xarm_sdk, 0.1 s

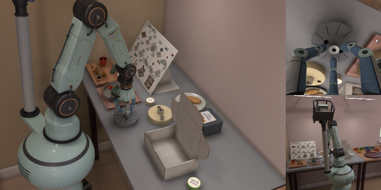R 303 -22 60, 0 0 -100, 50 87 0, 38, tips 0 -26 147, 24 14 147, -23 14 147. Base. Camera -474 -962 1082, 55 58 -60, 74 -67 3
arm.set_servo_cartesian([303.4, -22.1, 60.2, 180.0, 0.3, 150.2])
arm.set_gripper_position(227)
arm.move_thumb(0.0, -26.4, 146.7)
arm.move_index(24.3, 14.0, 146.7)
arm.move_middle(-22.9, 13.6, 146.8)
base.move(0.0, 0.0, 0.0)

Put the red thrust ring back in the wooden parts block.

arm.set_servo_cartesian([303.6, -22.2, 62.5, 180.0, 0.2, 150.2])
arm.set_gripper_position(221)
arm.move_thumb(0.0, -26.1, 146.9)
arm.move_index(23.6, 13.3, 146.7)
arm.move_middle(-22.3, 13.9, 146.0)
